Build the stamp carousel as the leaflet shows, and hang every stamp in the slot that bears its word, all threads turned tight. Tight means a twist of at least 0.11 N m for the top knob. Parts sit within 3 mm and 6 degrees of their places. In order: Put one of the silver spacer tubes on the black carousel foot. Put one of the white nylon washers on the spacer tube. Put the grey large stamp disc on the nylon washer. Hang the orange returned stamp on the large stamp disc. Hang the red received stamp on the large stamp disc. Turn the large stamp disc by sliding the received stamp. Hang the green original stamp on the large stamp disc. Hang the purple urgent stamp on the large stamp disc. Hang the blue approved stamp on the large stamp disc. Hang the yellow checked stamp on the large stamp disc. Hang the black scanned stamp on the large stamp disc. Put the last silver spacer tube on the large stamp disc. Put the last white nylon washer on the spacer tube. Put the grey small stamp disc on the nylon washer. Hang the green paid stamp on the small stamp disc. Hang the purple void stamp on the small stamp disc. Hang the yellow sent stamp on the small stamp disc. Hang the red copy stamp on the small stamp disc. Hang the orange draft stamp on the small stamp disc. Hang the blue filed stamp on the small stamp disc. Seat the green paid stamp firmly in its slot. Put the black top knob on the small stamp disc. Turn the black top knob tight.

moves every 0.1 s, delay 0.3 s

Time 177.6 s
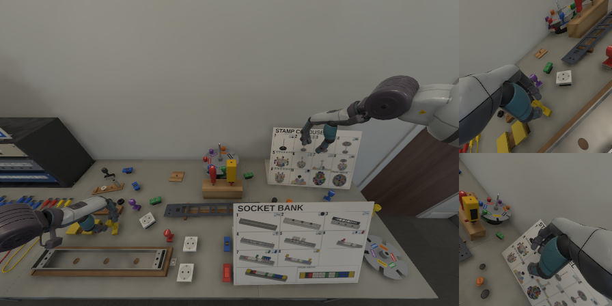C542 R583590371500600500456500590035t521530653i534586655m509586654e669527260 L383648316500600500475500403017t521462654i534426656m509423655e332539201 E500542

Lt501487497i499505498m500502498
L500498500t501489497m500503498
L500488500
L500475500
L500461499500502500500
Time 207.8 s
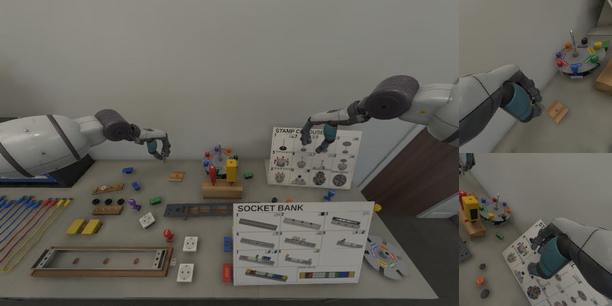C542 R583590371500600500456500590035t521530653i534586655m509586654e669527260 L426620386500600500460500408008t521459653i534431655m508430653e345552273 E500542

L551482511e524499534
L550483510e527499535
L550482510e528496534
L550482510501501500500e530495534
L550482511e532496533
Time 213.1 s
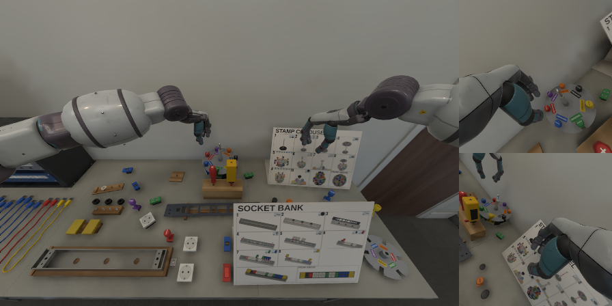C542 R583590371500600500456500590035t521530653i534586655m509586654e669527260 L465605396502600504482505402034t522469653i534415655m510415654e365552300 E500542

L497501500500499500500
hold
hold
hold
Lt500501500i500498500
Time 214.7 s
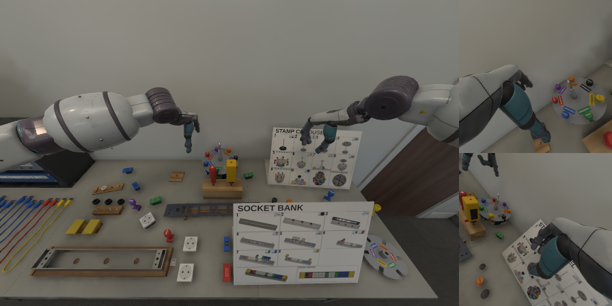C542 R583591371500600500456500590035t521530653i534586655m509586654e669527260 L459605394502600504488504401084t522514652i521372653m509446594e362552296 E500542

L463516492500497500500t500489500i500507499e480502476
L455520491500497500500t500490500i500507499e477502470
L452521491500497500500t500490500i500508500e477503467
L452521491500496500500t500490499i500510496e479501468
L453523490499496500500t501490493i501510491e481500469
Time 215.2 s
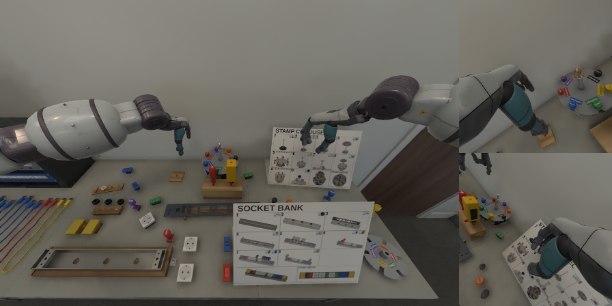C542 R583590370500600500456500590035t521530653i534586655m509586654e669527260 L443612390501600504492504400060t521497653i521388655m509446593e353553286 E500542

L453522490500496500500t502490487i502510486e482501468
L452520490500496500500t502490483i503509484e484499469
L452523490500497501500i502509489e485499470
L452521491500497500500t501494492i502509495
L453522490500496500500t500492496i501510499
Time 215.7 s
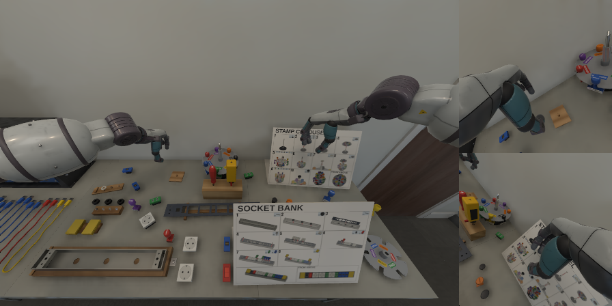C542 R583591371500600500456500590035t521530653i534586655m509586654e669527260 L417624385501600503499503400034t524480641i524406640m509446593e343554268 E500542

L453520491500496500500t500490498i501507500
L452521491500496500500t500492499i501505500
L452521491500496500500t500494500i500504500
L452522490500496501500t500498500i500501500
L453522490500497501500t500502499i500503499m500500498e494495482
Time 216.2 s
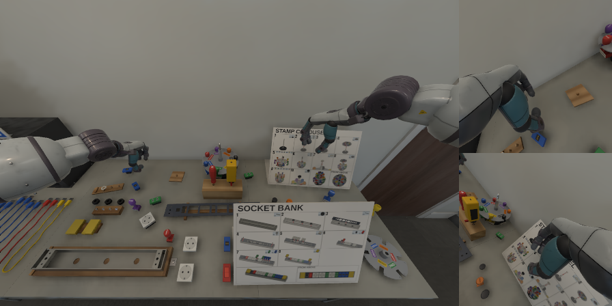C542 R583590371500600500456500590035t521530653i534586655m509586654e669527260 L391635379500600504506503400016t524468633i526418635m509446593e337553253 E500542

L452521490500497500500t500502500i500501500m499500500e495494484
L453521491500496500500t500498500m500500501
L452521490500496500500m500500501
L453522490500496500500
L453521491500496500500t500499499i500502499m500500499
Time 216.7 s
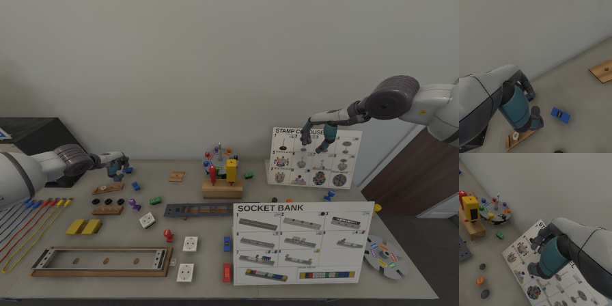C542 R583590371500600500456500590035t521530653i534586655m509586654e669527260 L365647373500600503513503401013t524467633i526421635m508446592e334551243 E500542

L454521491500497501500t501500500i500500501m500500501
L459518492500497501500t500501500i500501500m500500501
L469514494500497500500t500498500i500502500m500500498
L480509496t500498500i500500499m500500499
L491504498i500499500m499500500
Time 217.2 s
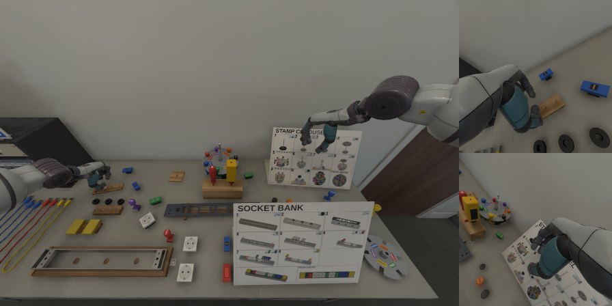C542 R583590371500600500456500590035t521530653i534586655m509586654e669527260 L340658367499600503519503402011t524465633i526421636m509446593e334552239 E500542

Lm500500501
Lm500500501
L500500500
hold
hold
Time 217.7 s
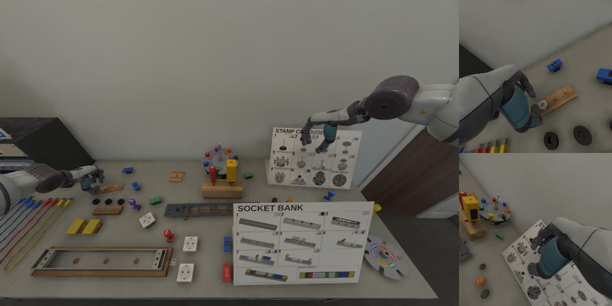C542 R583590371500600500456500590035t521530653i534586655m509586654e669527260 L335660366499600503520503402009t524463633i526421635m508446593e334552239 E500542

L505503498
L510505496501499500500
L510506496
L506506498
L503507500
L501508500
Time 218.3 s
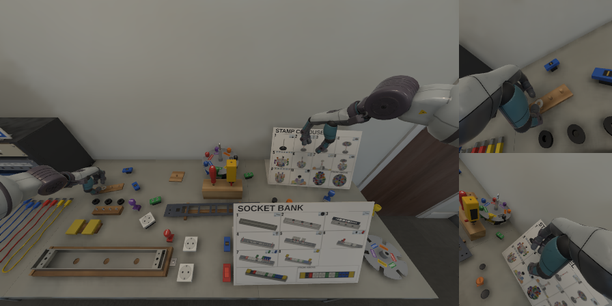C542 R583590371500600500456500590035t521530653i534586655m509586654e669527260 L338662365499600504521504402009t524462633i526421635m508446593e334553238 E500542

hold
L500502500
hold
Lt500501501
Lt500500501i500501500
Lt500496501i501505500
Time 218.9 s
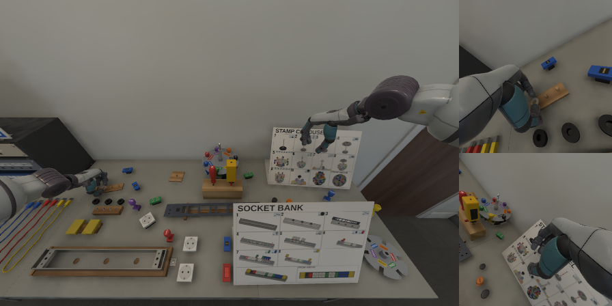C542 R583590371500600500456500590035t521530653i534586655m509586654e669527260 L338664365499600504521504402008t524462633i526421635m508446593e334554239 E500542

hold
Li500505500
Lt500498500i500504500
Lt500498500i500504500
Lt500498500i501504500
Lt500497501i501504501
Lt500496501i500504501
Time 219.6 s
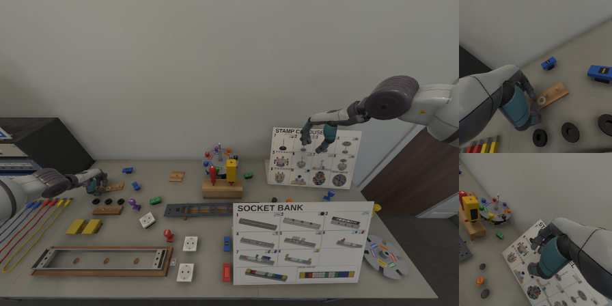C542 R583590371500600500456500590035t521530653i534586655m509586654e669527260 L338664365499600504521504402001t524458633i527427635m508446593e334554239 E500542

Li500504500
Lt500496500
Lt500496500i500502500
Lt500496500
Lt500496500
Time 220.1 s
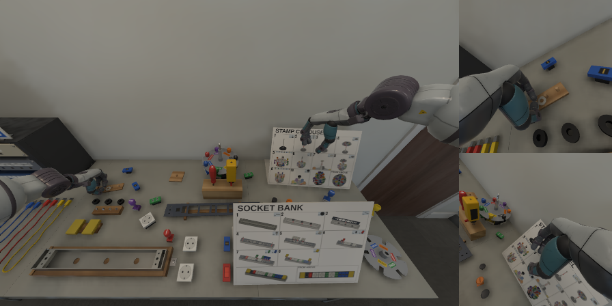C542 R583590371500600500456500590035t521530653i534586655m509586654e669527260 L338664365499600504521504402000t524454633i528433635m509446593e334554239 E500542

Lt500500499
Lt501498498i501504498m500500498
Lt501496497i501506497m500501496
Lt501495498
Lm500500496
Lm500500496
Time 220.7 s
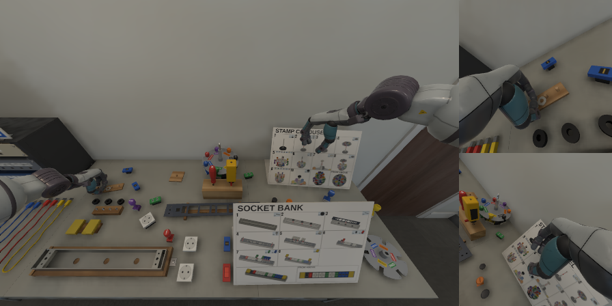C542 R583590371500600500456500590035t521530653i534586655m509586654e669527260 L338664365499600504521504402000t524451632i528435635m509446591e334554239 E500542

Lm500500496
Lm500500496
Lm500500496
L500498500m500500496
L500494500m500500496
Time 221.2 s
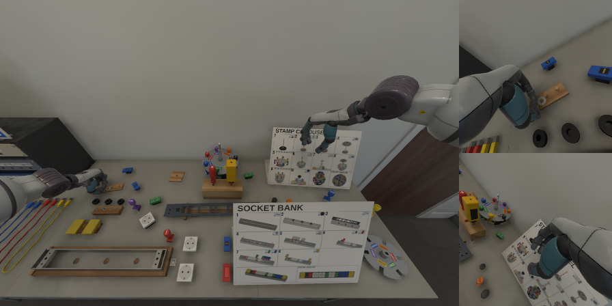C542 R583590371500600500456500590035t521530653i534586655m509586654e669527260 L338664365499600504521504402000t524451632i528435635m509446585e334554239 E500542

L499489500m500499497
L500487499
L500485499m500498499
L500485499m500499499
L500491500
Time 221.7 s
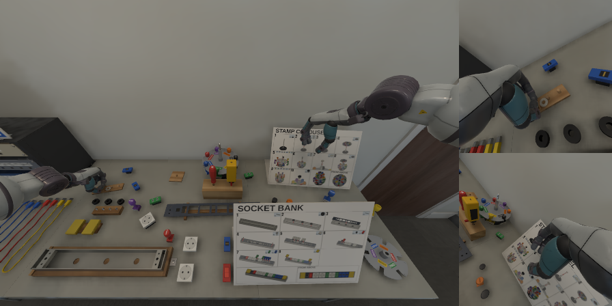C542 R583590371500600500456500590035t521530653i534586655m509586654e669527260 L338660365499600504521504402000t524451633i528435635m509445580e333552237 E500542

hold
L500500501t500499500i500501500m500500499
Lm500500502
L499500500t500500499m500501503
L496503499t500503500i500497500m500501506
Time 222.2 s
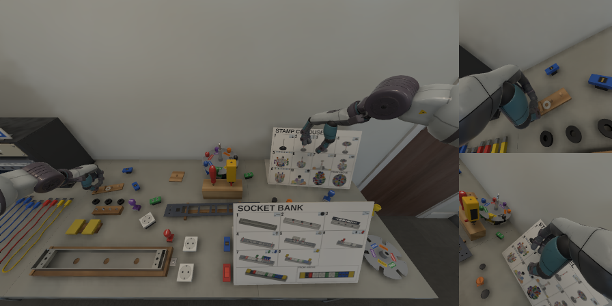C542 R583590371500600500456500590035t521530653i534586655m509586654e669527260 L338656365499600504521504402000t524451633i528435635m509444578e333551236 E500542

L492505499t500508501i499490500m500500504
L491506500499501500500t500511502i498486500m500499507
L491505500t500509500m500500508
Lm500500507
Lt500501499m500501505
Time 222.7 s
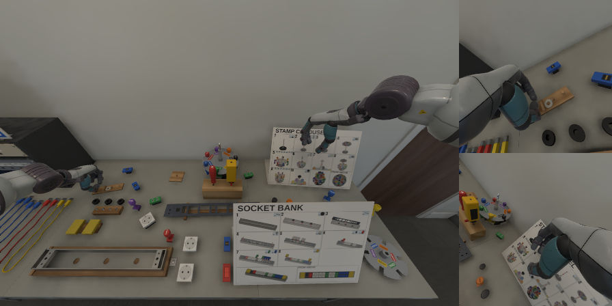C542 R583590371500600500456500590035t521530653i534586655m509586654e669527260 L336658365499600503521503402002t524458634i527426635m509445585e333551236 E500542

hold
hold
hold
L505503500
L510504500e500497502
L512504501
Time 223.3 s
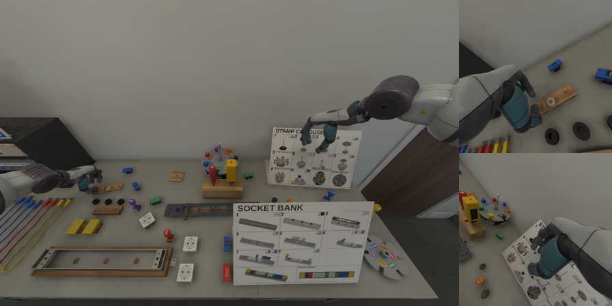C542 R583590371500600500456500590035t521530653i534586655m509586654e669527260 L334659365499600503520503402009t524463633i526420635m509446593e333551237 E500542

L510503502501500500500
L506503500
hold
hold
hold
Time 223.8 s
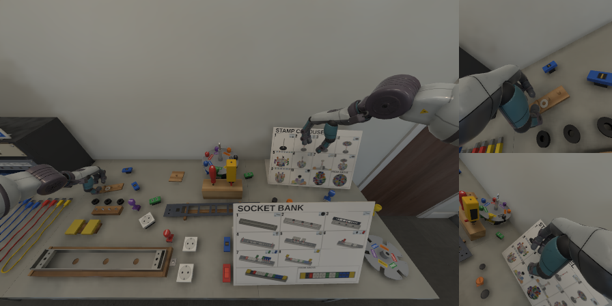C542 R583590370500600500456500590035t521530653i534586655m509586654e669527260 L339660365499600504520504402009t524463633i526420635m509446593e333551238 E500542

hold
L505505500
L509510500499499500500
L509511501
L506509501
L503509501
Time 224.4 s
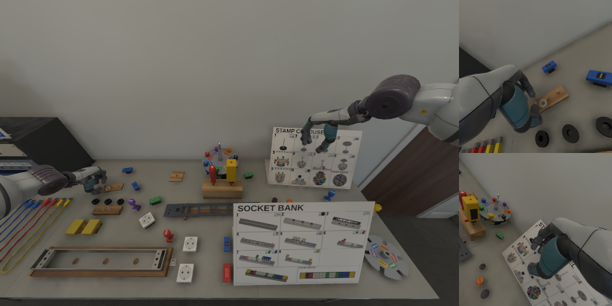C542 R583590370500600500456500590035t521530653i534586655m509586654e669527260 L341662365499600503520504402009t524463633i526420635m509446593e334552239 E500542

L501508500
L500505500
hold
hold
hold
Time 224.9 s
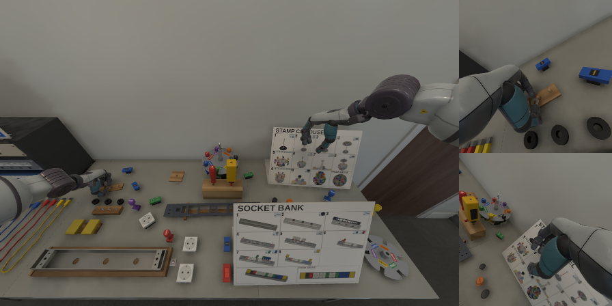C542 R583590370500600500456500590035t521530653i534586655m509586654e669527260 L343666365499600503521503402009t524462633i526421635m509446593e334553241 E500542

Lt500496500i500503500
Lt500495500i500504500
hold
Lt500502501i500499501
Lt500500499i500501499m500500499
Lt501498499i501503499m500500496
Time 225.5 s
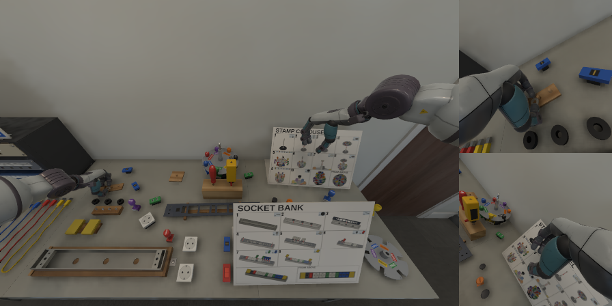C542 R583590370500600500456500590035t521530653i534586655m509586654e669527260 L343666365499600503521503402005t524460633i526423635m509446593e334553241 E500542

Lt501495498i501505498
Lm500500496
Lm500500496
Lm500500496
Lm500500496
hold
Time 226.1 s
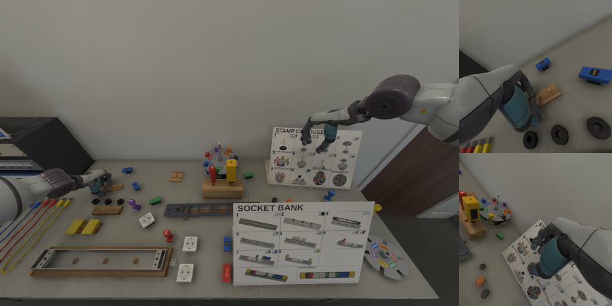C542 R583590370500600500456500590035t521530653i534586655m509586654e669527260 L343666365499600503521503402005t524460633i527423634m509446588e334553241 E500542

L500500500m500500496
L500496499
L499491499m500500496
L499487500t500496499i500504499m500499497
L501486500t500498499i500503499
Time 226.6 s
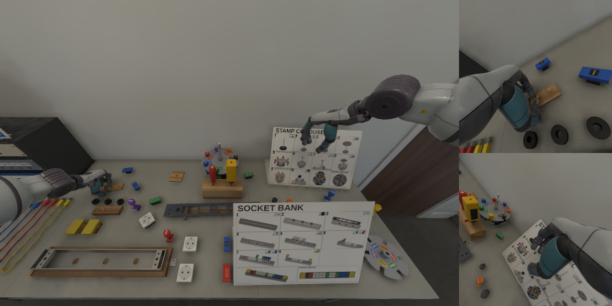C542 R583590370500600500456500590035t521530653i534586655m509586654e669527260 L343665365499600503521503402005t524460633i527423635m509446582e334553240 E500542

L501485500i500502500m500499501
L500488500m500500503
L499494500m500500504
Li500503499
hold
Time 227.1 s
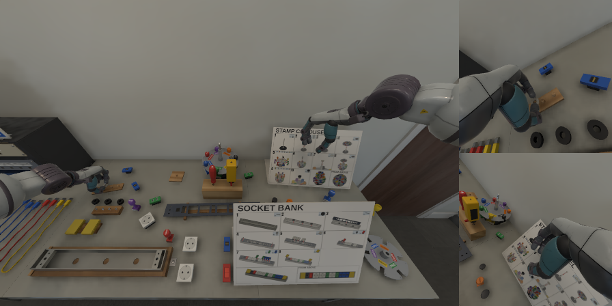C542 R583590370500600500456500590035t521530653i534586655m509586654e669527260 L343658365499600503521503402006t524460633i526423635m509445580e333551238 E500542

hold
L512496503500503500500t500498500m500501501
L525492506500506500500i500502499
L537488509500508500500m500500502
L545486511500510500500m500500501
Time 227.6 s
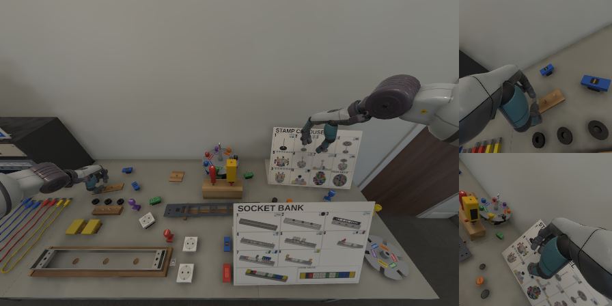C542 R583590370500600500456500590035t521530653i534586655m509586654e669527260 L345657365499600503519503402006t524460633i526423635m509445583e333551238 E500542

L550484512500512500500
L551484512499512500500e504500516
L550484513499512500500e505500519
L551483513499512500500e506502521
L551485512499512500500e507505522
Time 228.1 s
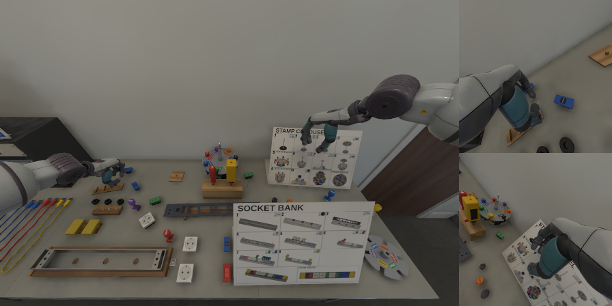C542 R583590370500600500456500590035t521530653i534586655m509586654e669527260 L369650372499600503500503400005t524460633i526423635m509445585e335552244 E500542

L551483513500512500500e508503524
L550484512500511500500e509502525
L551483512500511499500e510502526
L551484513499512499500
L550484513499512500500
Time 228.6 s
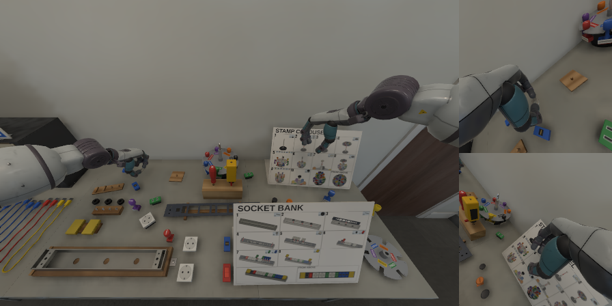C542 R583590371500600500456500590035t521530653i534586655m509586654e669527260 L396641379499600502478502402005t524460633i526423635m509445585e338553256 E500542

L550484513500512500500
L551483512500512500500e516500531
L551484512500512500500e518499533
L551484513500511500500e520499533
L551484512499511500500e522499534
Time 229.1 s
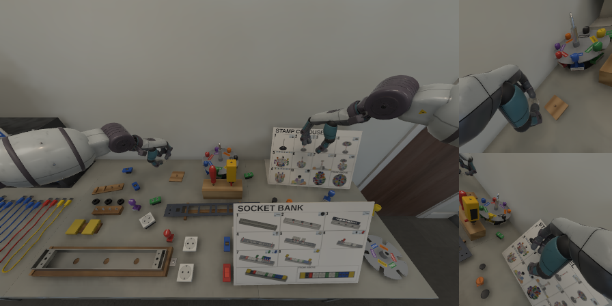C542 R583590371500600500456500590035t521530653i534586655m509586654e669527260 L424632387500600502456501410005t524460633i526423635m509445585e346555273 E500542

L551482513499512499500e524498534
L550485512500512499500
L550483513500512500500
L550484512500512501500
L551483512500511500500e532496533
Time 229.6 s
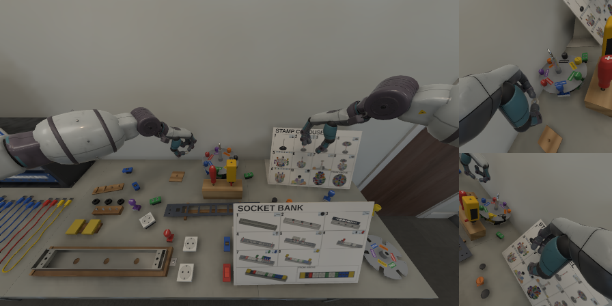C542 R583591371500600500456500590035t521530653i534586655m509586654e669527260 L452623394501600501438501422005t524460633i526423635m509445585e358554291 E500542

L550484512500511500500e532495531
L546485512500511500500e533497529
L536489509500508500500e527498522
L525491506500505499500e518498514
L513496502500503499500
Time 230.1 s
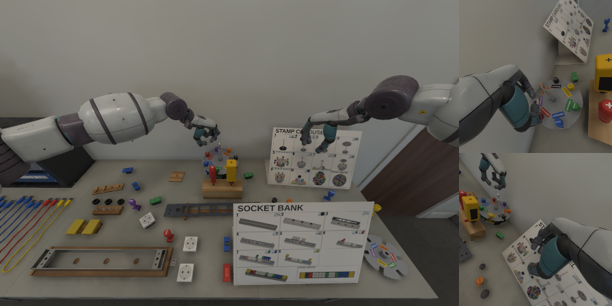C542 R583591371500600500456500590035t521530653i534586655m509586654e669527260 L479615401500600500422500437005t524460633i526423635m509445585e375553309 E500542

L503499501
hold
hold
hold
hold
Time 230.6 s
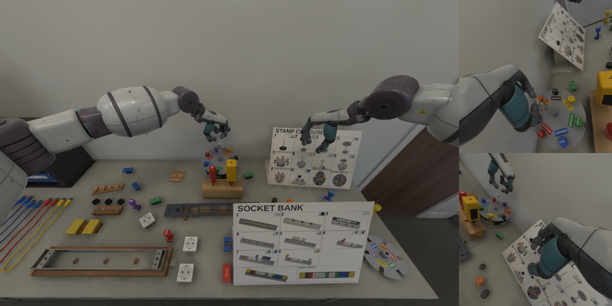C542 R583590371500600500456500590035t521530653i534586655m509586654e669527260 L486612403500600500419500441005t524460633i526423635m509445585e380552313 E500542

L503502499498500502500
L505505499496500504500
L505507499495500505500
L504508499496500504500
L503509499498500502500
L500510499499500501500
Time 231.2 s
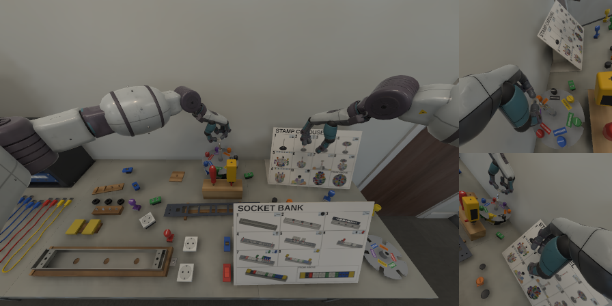C542 R583590371500600500456500590035t521530653i534586655m509586654e669527260 L487614403497600496419495442005t524460633i526423635m509445585e384552316 E500542

L499507500
hold
hold
hold
L500500499503500498500
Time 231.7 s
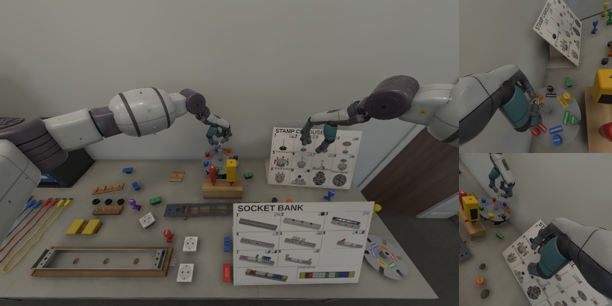C542 R583590371500600500456500590035t521530653i534586655m509586654e669527260 L488618402494600493419491442005t524460633i526423635m509445585e386553317 E500542

L499501498505500495500
L498504498503500495500
L498507499500500496500
L500510500497500496500
L500513501495500496500
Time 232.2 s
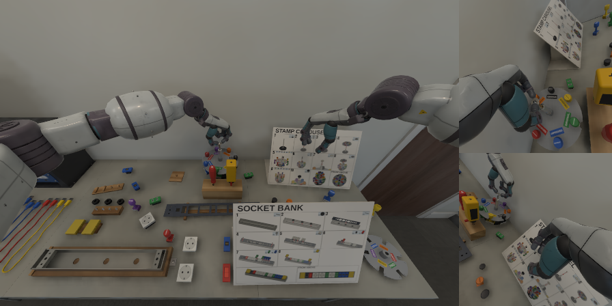C542 R583590371500600500456500590035t521530653i534586655m509586654e669527260 L488618402499600497419497442005t524460634i526424635m509445585e382555314 E500542

L500516501494500495500e503509500
L499517501494500495500e504510500
L499514501495500496500
L499512500496500498500
L500506500
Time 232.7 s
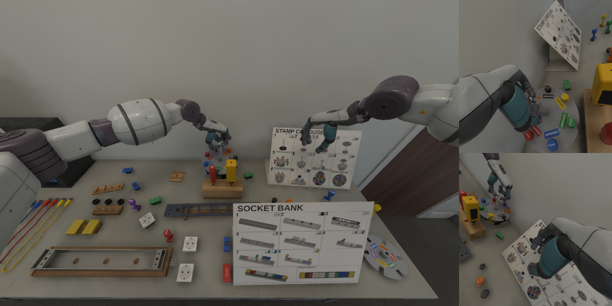C542 R583591371500600500456500590035t521530653i534586655m509586654e669527260 L488626402507599489419499442005t524460634i526424635m509445585e383561314 E500542

L500503500m500500501
hold
hold
R506506493500501500500t500499500i500501500m500502500 L500501500i500501500
R514513484500502500500 L501499500t500499500
R523519475500504500500 L501499499t500501500i500499500
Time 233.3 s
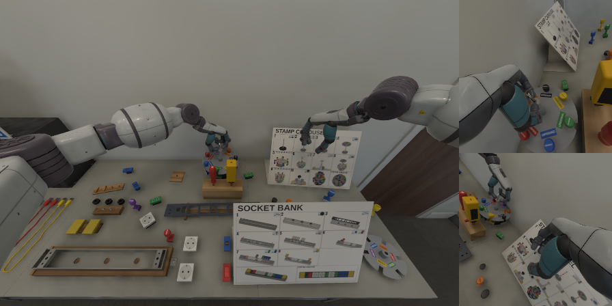C542 R583591371500600500456500590035t521530653i534586655m509586654e669527260 L488628402509599485419499442005t524460633i527424635m509445585e384563314 E500542

R527522468500505500500 L501497499
R529525465500506500500 L499489501t500501500i500498500
R530526465500506500500 L498479502t500502500i500498500
R530526465500506500500 L497467502t500503500i499497500m500500501
R529527464499505500500 L495460500500499500500m500500504e493479500
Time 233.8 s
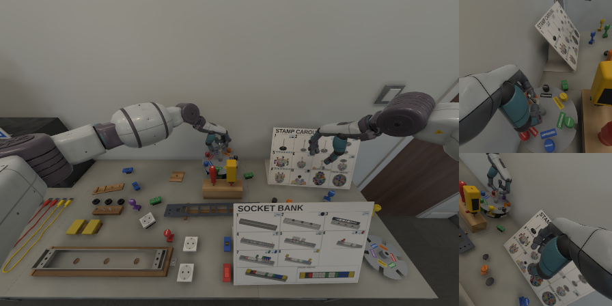C542 R594600359500600500462500592038t521529653i534587655m509588654e675536242 L488627402509599485419499442006t524461633i527423635m509445586e384562314 E500542

R529526465499505500500 L483464493501495501500m500500505
R529526465500506500500e497522450 L469474485501492502500i500499500m500500505
R529525464500506500500 L458481480501491502500
R528525465500506500500 L455486478502490502500m500500502
R529527465499506500500 L455489479502489502500e462488465
